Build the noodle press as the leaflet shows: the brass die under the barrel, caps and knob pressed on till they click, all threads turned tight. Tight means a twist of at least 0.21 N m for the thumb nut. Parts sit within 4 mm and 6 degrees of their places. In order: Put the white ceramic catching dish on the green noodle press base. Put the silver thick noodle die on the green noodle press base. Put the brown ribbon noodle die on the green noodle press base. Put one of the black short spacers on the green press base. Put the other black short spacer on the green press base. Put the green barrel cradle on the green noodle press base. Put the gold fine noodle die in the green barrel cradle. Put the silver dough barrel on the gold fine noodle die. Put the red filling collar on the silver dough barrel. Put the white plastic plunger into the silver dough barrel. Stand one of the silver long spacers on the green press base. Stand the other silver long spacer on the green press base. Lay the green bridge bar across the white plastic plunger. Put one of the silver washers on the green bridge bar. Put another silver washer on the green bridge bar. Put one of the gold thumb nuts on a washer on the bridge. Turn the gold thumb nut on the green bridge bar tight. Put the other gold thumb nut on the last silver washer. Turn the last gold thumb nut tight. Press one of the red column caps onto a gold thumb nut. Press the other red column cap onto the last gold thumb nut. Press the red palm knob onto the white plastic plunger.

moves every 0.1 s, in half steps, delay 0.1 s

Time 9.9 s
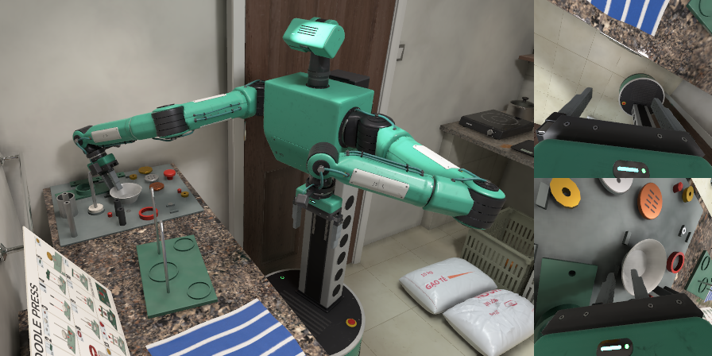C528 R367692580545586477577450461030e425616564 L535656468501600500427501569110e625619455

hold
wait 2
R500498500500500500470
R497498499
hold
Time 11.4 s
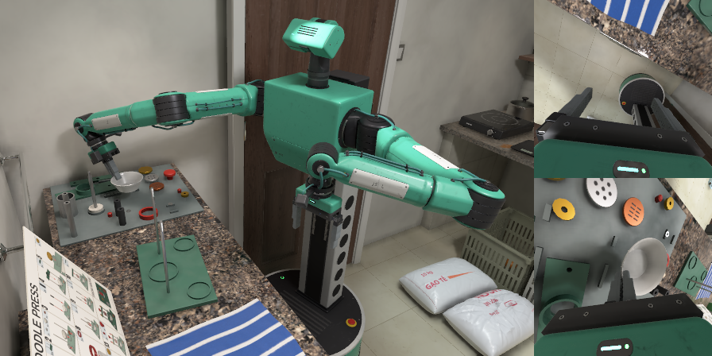C528 R370678581544587477577450461003e427605562 L535656468501600500427501569110e625619455

R590446539e547442475
R590448539e548438481
R588450540e544428493
R588452540e546440492
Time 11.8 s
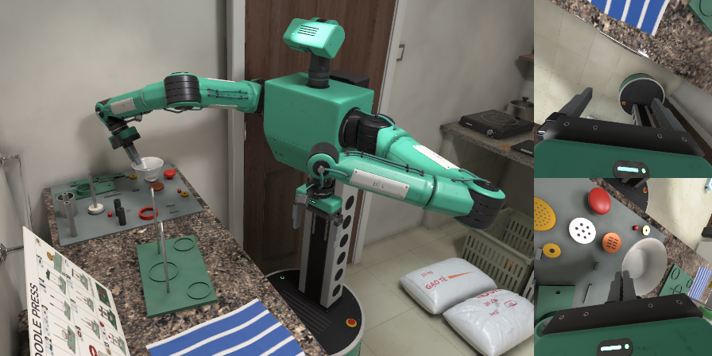C528 R389667589544587477577450460003e438589558 L535657467501600500427501569110e625619455

R578456536e542450493
R566464530e532444507 L501498502
R551472524e524452509
R535480518e518476503
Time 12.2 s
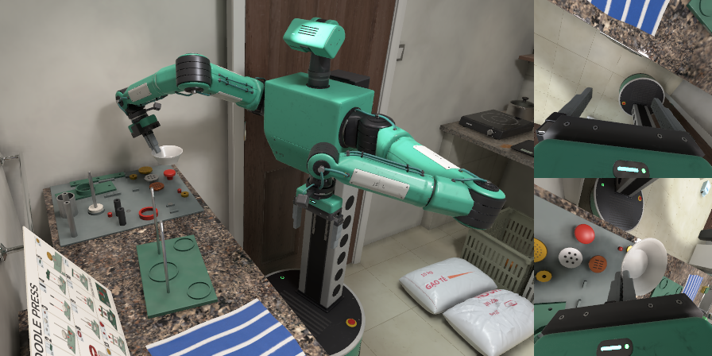C528 R405658596544587477577450461003e447575558 L535657467501600500427501569110e625619455

R518488511
hold
hold
hold
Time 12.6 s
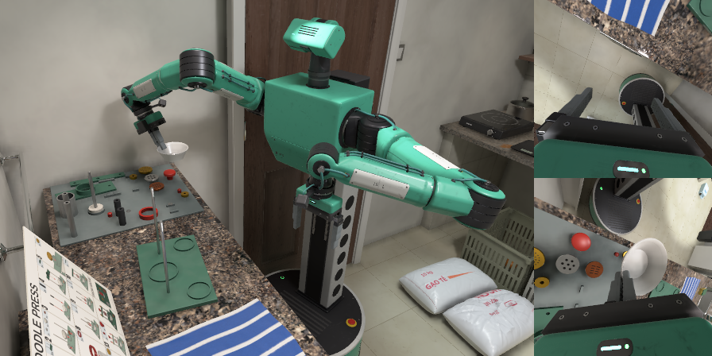C528 R408657597544587477577450461003e450571558 L535657467501600500427501569110e625619455

hold
hold
B500500503
B498501510
B496502520
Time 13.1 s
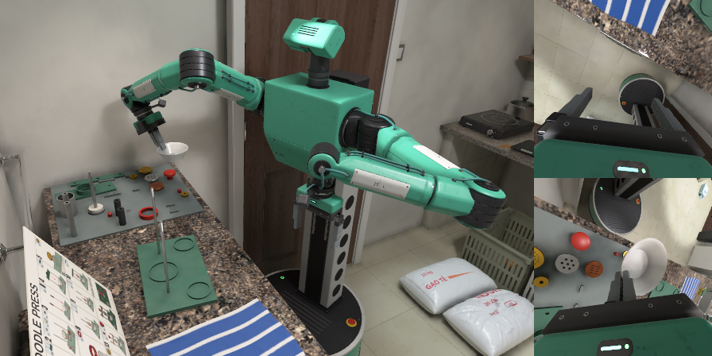C528 R408657597545587477577450461003e450571557 L536657467501600500427501568110e625619455

B494503531
B493504542
B491505551
B489506560
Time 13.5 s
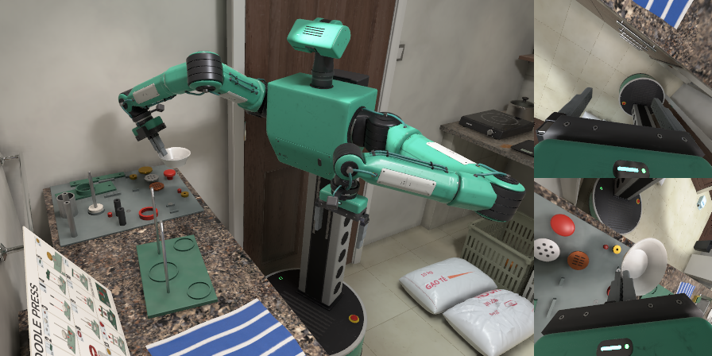C528 R413657582547587482581450469003e457571549 L554656467501600500420501560110e641619463

B488507566
B487507571
B486507576
B486507578
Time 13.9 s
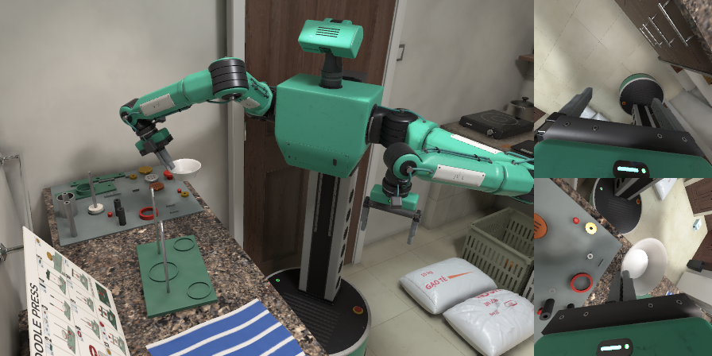C528 R426657556549587492586450487003e475571533 L588657472501600500409501542110e672619485

B486507578
B486507578
B486507575
B487507570
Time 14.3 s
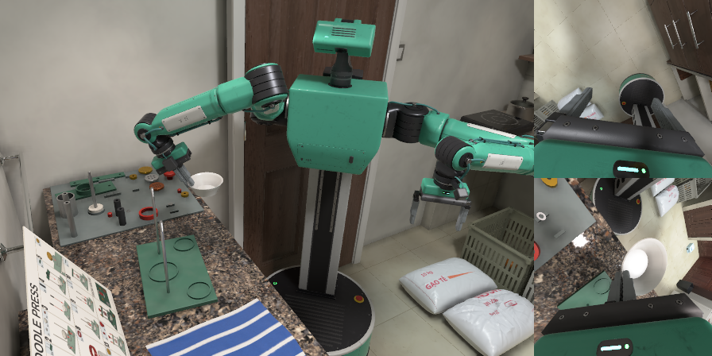C528 R447657529550587504586450507003e500571519 L624657487501600500402501520110e703619519

B489507564
B490506557
B491505549
B493504539
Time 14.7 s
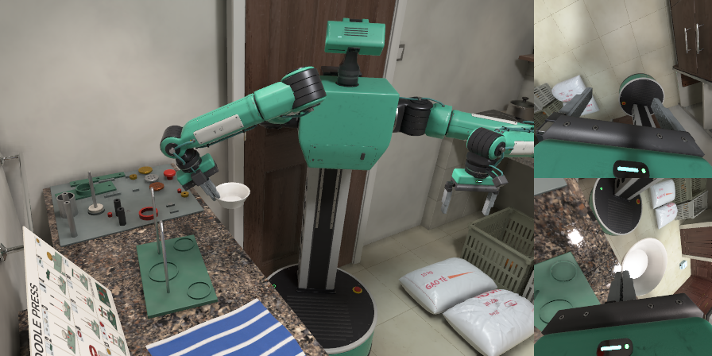C528 R469657513548587513583450523003e523571512 L650657504500600500400500501110e723619552

R497500503499500498500 B495503529
R496500501 B497501519
hold
hold
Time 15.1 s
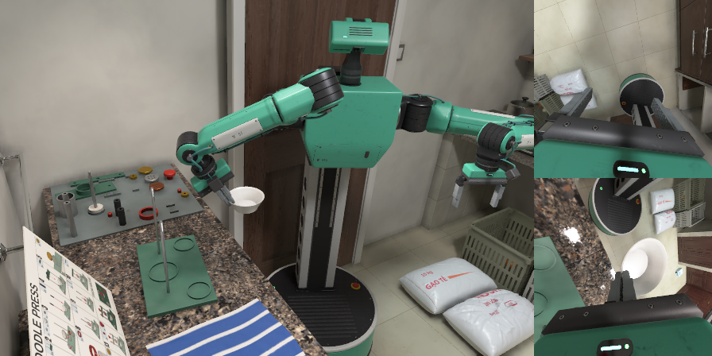C528 R478657507547586517581450530003e534572510 L660657512500600500400500493110e729619569

hold
hold
hold
hold
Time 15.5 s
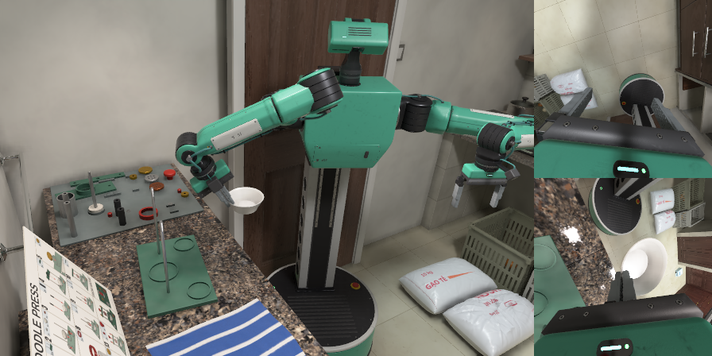C528 R477657507547586517581450530003e534571510 L659657512501600500400501493110e729619569

hold
hold
R496482501
R491462499
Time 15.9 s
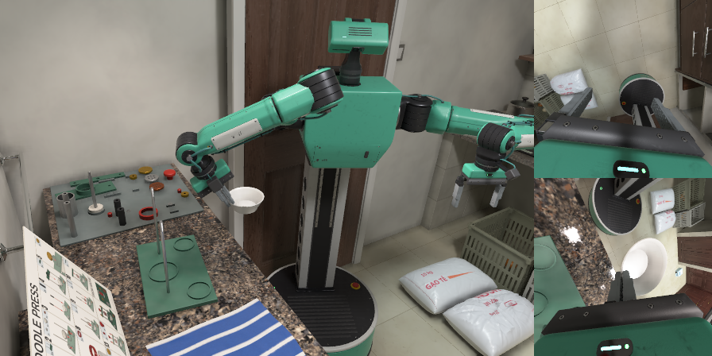C528 R477656507547586517581450530003e534571510 L659657512501600500400501494110e729619569

R481448491500502500500e485470513
R466444484500506500500e460452519
R440456470500508500500e438464509
R420476460498510501500e424494490
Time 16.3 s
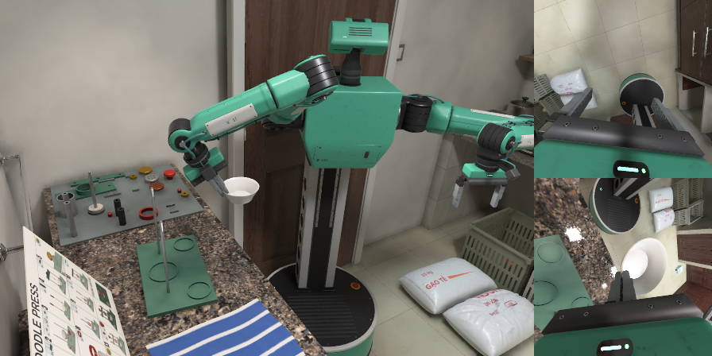C528 R472645504547587515582450527003e531564514 L659657512501600500400501494110e729619569

R412494452498510501500e420516479
R412506452498512501500e418526478
R410512455501512502500e414532481
R410512455499512503500e413536483
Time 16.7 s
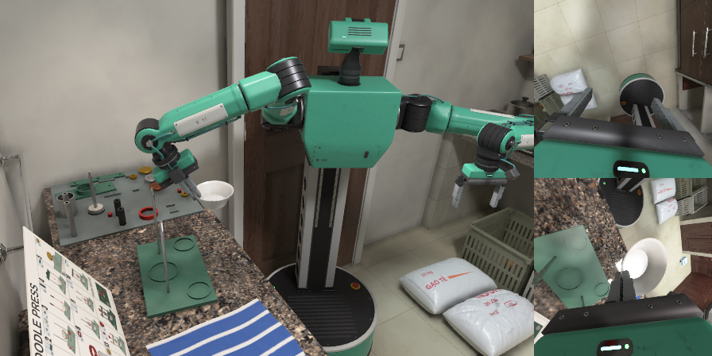C528 R453645493548587512585451521003e513566510 L659657512501600500400501494110e729619569

R412514454498512501500e412538488
R412518454498512501500e412542492
R417532455499512503500e414550493
R424546457499510503500
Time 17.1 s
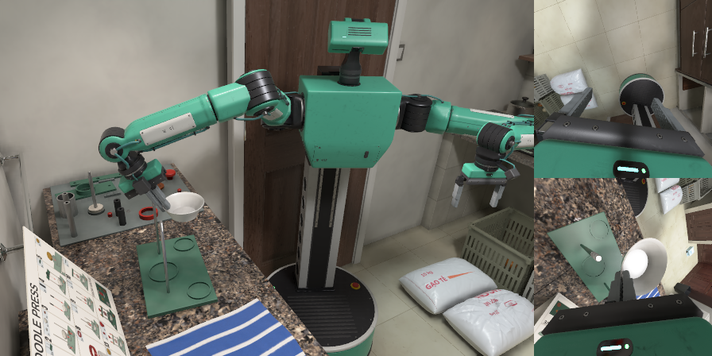C528 R434648483548588508587452513003e494573508 L659656512501600500400501494110e729619569

R437564467498508501500
R450578476498508501500
R468588485
R482590491
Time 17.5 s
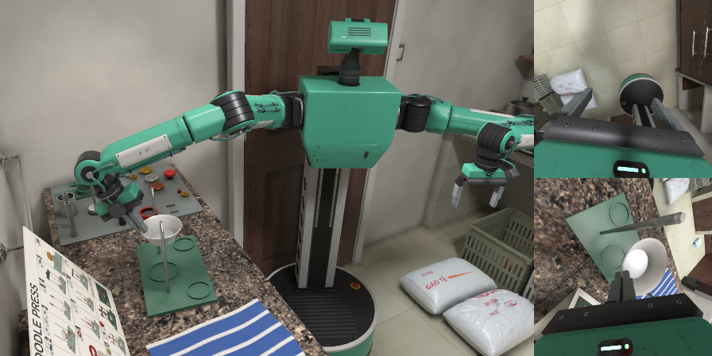C528 R420666475547588505588452508003e476590506 L659656512501600500400501494110e729619569

R495582497498502501500
R501570502
R501552504
R501534504
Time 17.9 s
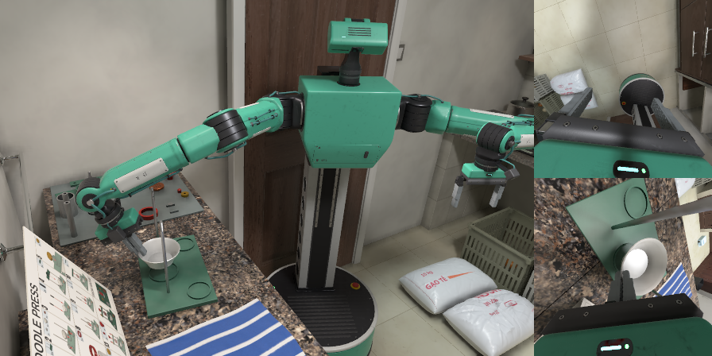C528 R419681474547588504588453508003e474598505 L659656512501600500400501494110e729619569

R501516502
hold
hold
hold
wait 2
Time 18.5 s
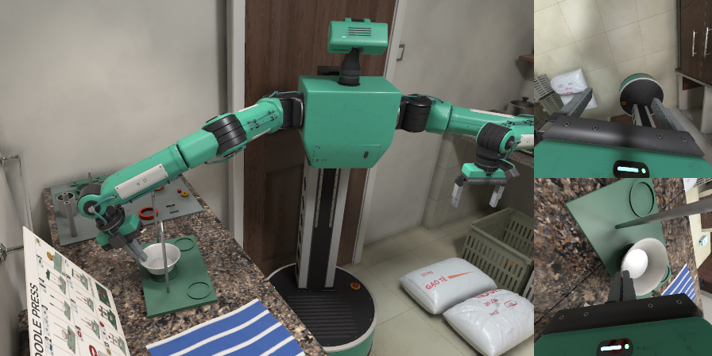C528 R419684474547588504588453508003e473602505 L659656512501600500400501494110e729619569

R503496501
hold
R503496503
hold
hold
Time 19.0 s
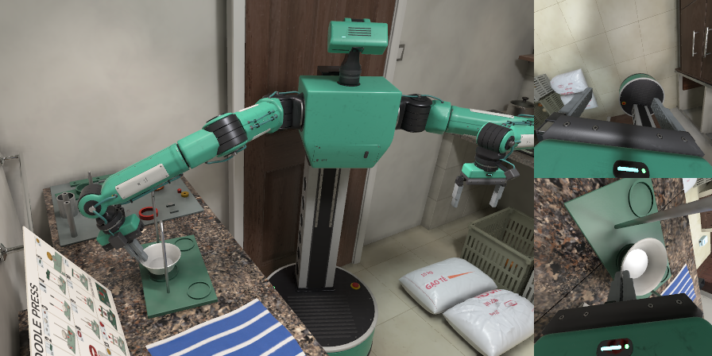C528 R420684474547588504588453508003e474601505 L659656512501600500400501494110e729619569

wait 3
R501500502
R503504501
R505506503
R505508503
R503508503502500499500
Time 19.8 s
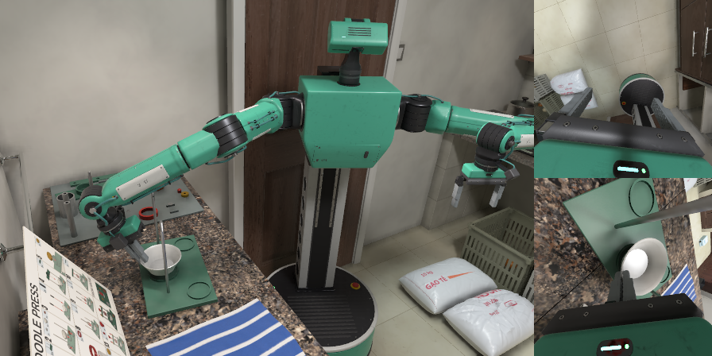C528 R420685474547588504588453508003e474602505 L659656512501600500400501494110e729619569

R503506503
R503506503
R503506501
R501506502
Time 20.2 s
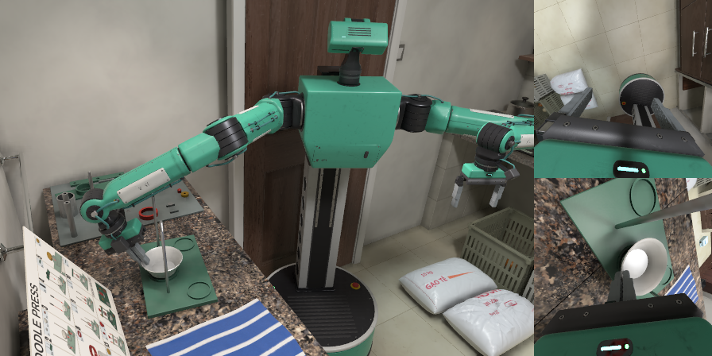C528 R421687474547588505588453507003e474603504 L659656512501600500400501494110e729619569

R501506502
R501508502
R501508502
R501508502
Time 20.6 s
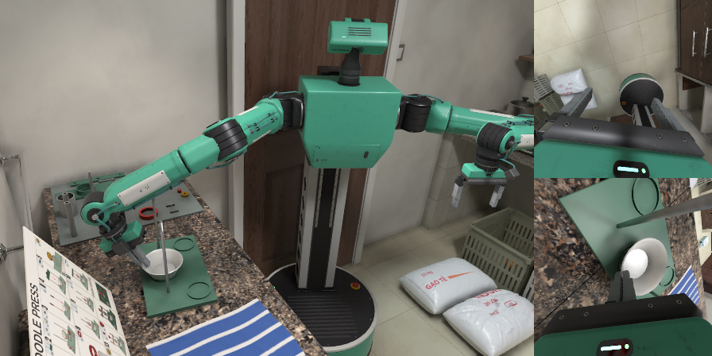C528 R421690474547588505588453507003e474605504 L659656512501600500400501494110e729619569

R501496502
hold
hold
hold
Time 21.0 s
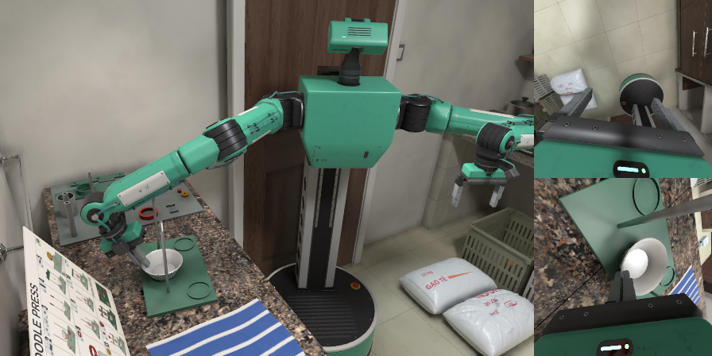C528 R421690474547588505588453507003e474605504 L659657512501600500400501494110e729619569

hold
hold
R501498502500500500540
R501498502500500500540
R501498502500500500540
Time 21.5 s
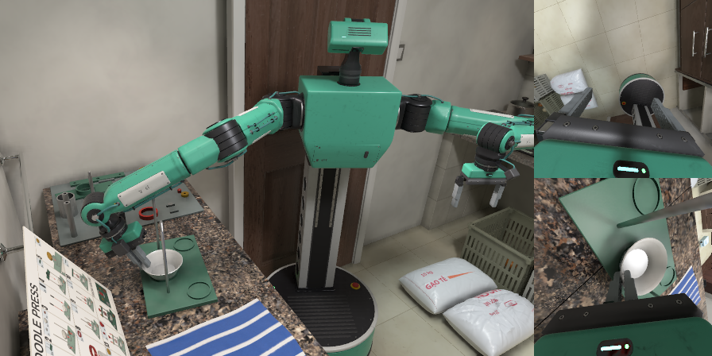C528 R421690474547588505588453507017e474605504 L659656512501600500400501494110e729619569

R501498504500500500540
R501498504500500500529
hold
R496492501
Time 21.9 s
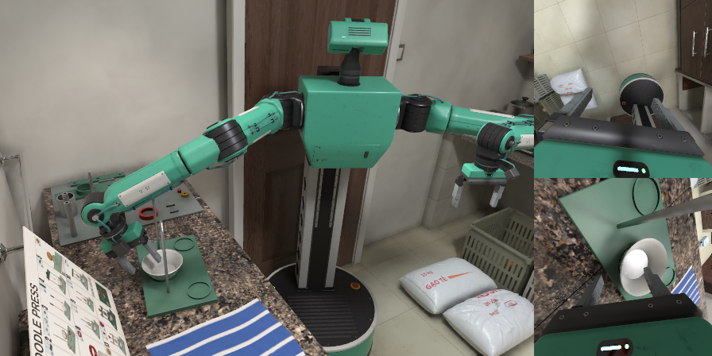C528 R421690474547588505588453507075e474605504 L659656512501600500400501494110e729619569

R487476500
R482454502
R484432503
R490412501
